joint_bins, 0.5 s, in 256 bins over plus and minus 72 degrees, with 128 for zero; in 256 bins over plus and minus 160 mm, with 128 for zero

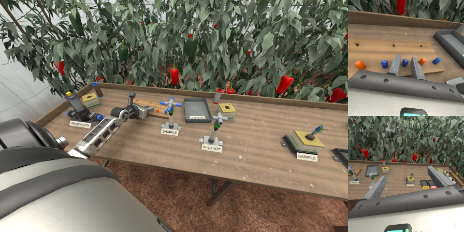R joints 36 75 44 143 -82 94 19, 295 -289 491, 93 24 -29, 33 -88 35, 110. L joints -12 34 17 99 -133 33 -12, 486 456 40, 89 3 -45, 3 -100 0, 28. Torso joints 462. Base. Head 32 44. Camera 109 44 490, 61 39 -69, 54 -84 0

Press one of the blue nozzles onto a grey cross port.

128 128 128 128 128 128 128 255 128 128 127 127 129 127 127 0 128 128 128 128 128 128
